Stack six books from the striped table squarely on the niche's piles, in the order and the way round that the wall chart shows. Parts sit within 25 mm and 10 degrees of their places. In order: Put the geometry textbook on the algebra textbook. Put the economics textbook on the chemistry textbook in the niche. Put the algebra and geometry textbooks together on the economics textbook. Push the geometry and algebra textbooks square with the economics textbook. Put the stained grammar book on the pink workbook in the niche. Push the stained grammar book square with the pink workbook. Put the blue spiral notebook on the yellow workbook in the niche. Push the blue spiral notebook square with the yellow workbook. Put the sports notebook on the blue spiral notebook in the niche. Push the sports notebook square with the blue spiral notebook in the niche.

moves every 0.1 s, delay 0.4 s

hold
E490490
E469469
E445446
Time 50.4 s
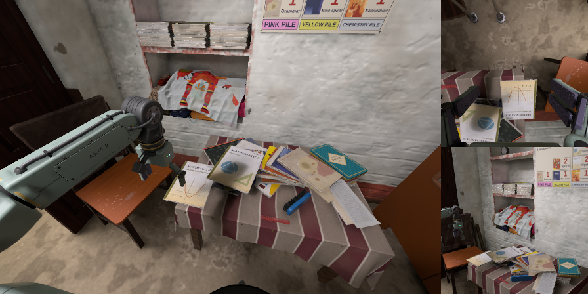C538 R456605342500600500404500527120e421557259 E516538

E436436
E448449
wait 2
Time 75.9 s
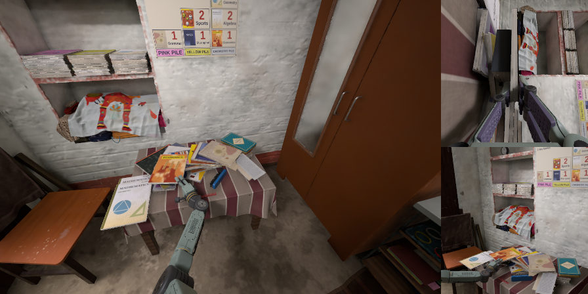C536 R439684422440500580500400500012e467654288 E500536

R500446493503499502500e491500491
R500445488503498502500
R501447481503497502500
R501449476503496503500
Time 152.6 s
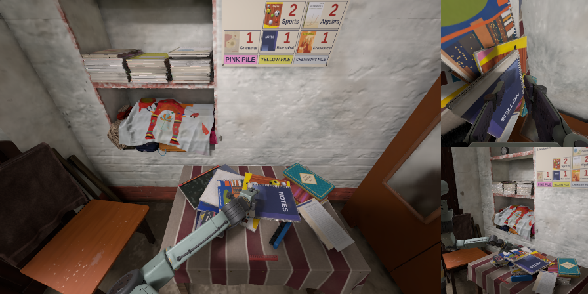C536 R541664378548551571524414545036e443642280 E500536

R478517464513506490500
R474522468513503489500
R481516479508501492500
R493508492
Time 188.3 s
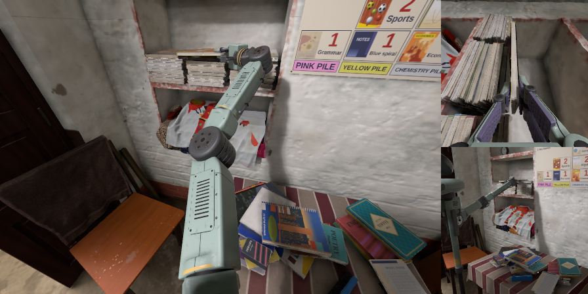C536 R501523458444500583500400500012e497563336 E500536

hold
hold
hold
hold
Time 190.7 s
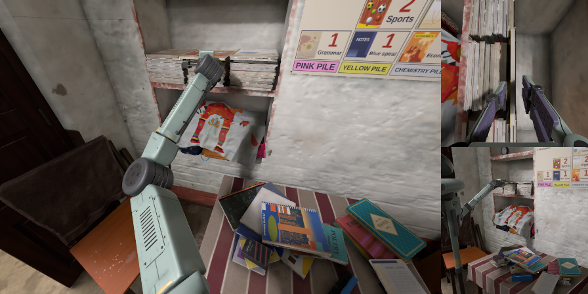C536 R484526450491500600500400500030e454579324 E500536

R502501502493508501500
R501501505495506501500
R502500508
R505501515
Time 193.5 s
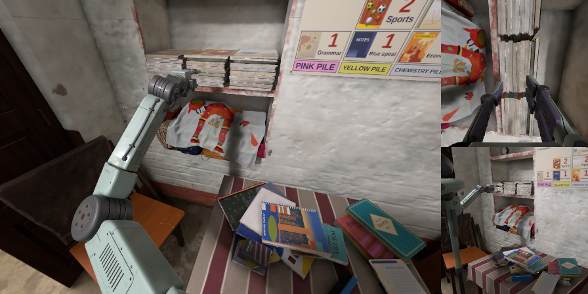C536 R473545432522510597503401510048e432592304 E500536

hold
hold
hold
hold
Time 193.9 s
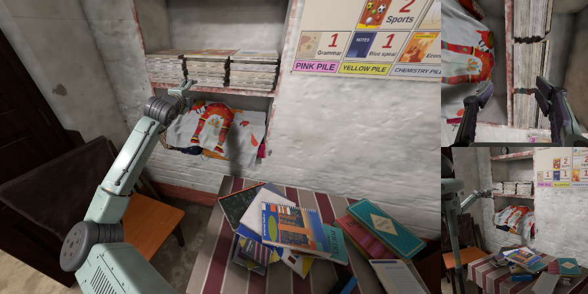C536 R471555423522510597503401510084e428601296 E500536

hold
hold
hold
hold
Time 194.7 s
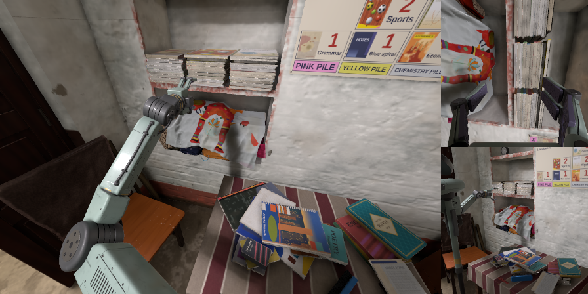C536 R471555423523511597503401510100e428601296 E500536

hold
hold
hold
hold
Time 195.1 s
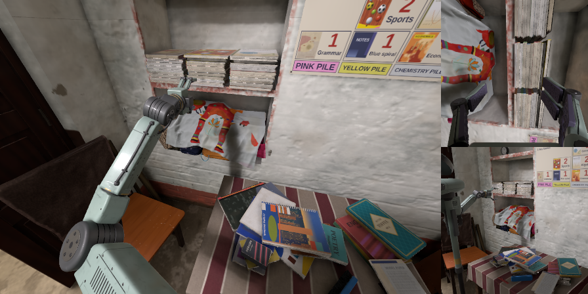C536 R471555423523511597503401510100e428601296 E500536

done
